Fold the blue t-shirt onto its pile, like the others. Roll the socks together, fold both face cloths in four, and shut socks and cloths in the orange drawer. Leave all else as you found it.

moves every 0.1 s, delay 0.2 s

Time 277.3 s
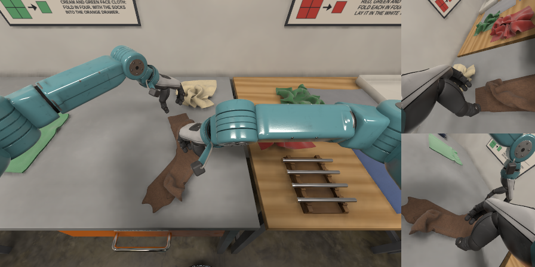C548 R495599318500600500436500577047t515516624i521577625m504578625e585554299 L475599372500600500435500424046t515484624i521423625m504423625e414552298 E500549

R499502503t500502500i500499500m500498500 L505502499500503500500t500498500i500501500m500503500
R498503506t500507500i500493500m500492500 L511503498499507501500t500497500m500501500
R497505509t500511500i500489500m500488500 L516505497499511502500t501488498i500507499m500504499
R496507511t500511500i500489500m500490500 L519507497499513502500t500498500i500501500m500501500
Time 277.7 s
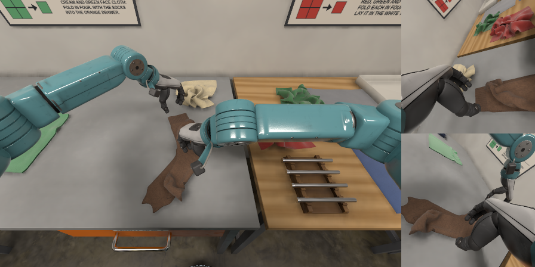C548 R495599319500600500436500577045t515517624i521577625m504576625e584554299 L477599371500600500433500426045t515483624i521423625m504424625e415552299 E500549

R496508511i500496500m500495500 L520508497498514502500t500491499i500506500m500505499
R496509510t500502500i500497500m500498500 L519507497498515502500t499504501i500499501m500500501
R496509509t500498500i501500500 L517507497499515502500m500499500
R497509508t501505499i500495499m500497499 L515507497499515502500
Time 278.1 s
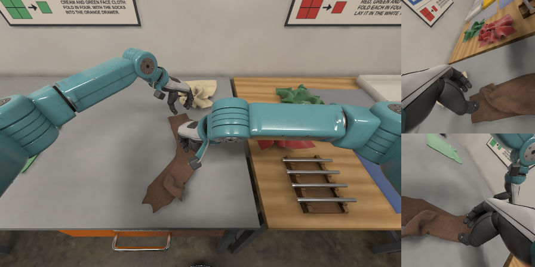C548 R494602323500600500436500577023t515528624i521566625m504565625e582555299 L484602370497600498420496440033t515475624i521428625m504427625e424553301 E500549

R496509506t500501500i500499500m500499500 L513507498499514502500
R496509505t500504500i500498500m500499500 L511507498498514502500i500499500
R497510504t501510497i500494498m500496499 L508508498499511502500
R497511503t500501500i500499500m500499500 L507507499499508502500
